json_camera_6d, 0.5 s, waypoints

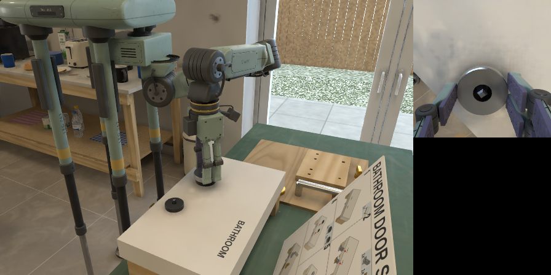R -2 74 741, 1 91 42, 42 38 -83, 55. Base. Camera 529, -1 -91 -42
{"arm": {"position": [-0.002, 0.074, 0.741], "rotation": [0.909, -0.185, 0.374, 0.417, 0.380, -0.826], "gripper": 0.055}, "base": [0.000, 0.000, 0.000]}

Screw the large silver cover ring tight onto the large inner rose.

{"arm": {"position": [-0.002, 0.084, 0.746], "rotation": [0.992, -0.060, 0.115, 0.129, 0.420, -0.898], "gripper": 0.053}, "base": [0.000, 0.000, 0.000]}
